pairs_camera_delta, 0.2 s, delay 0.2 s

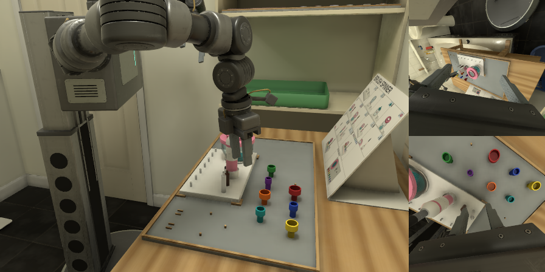R 92 52 767, 13 91 40, 45 30 -84, 40. L -45 -315 1173, -5 96 -28, 54 26 80, 110. Base. Camera 440, -2 -94 -35

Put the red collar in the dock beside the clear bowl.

R: position x=+105 y=+26 z=-1 rotation rx=-0.6 ry=+9.6 rz=+5.2 grip=+10 | L: position x=+1 y=+0 z=+0 rotation rx=+0.0 ry=+0.0 rz=+0.1 | base forward=+0 left=+0 turn_left=+0.0
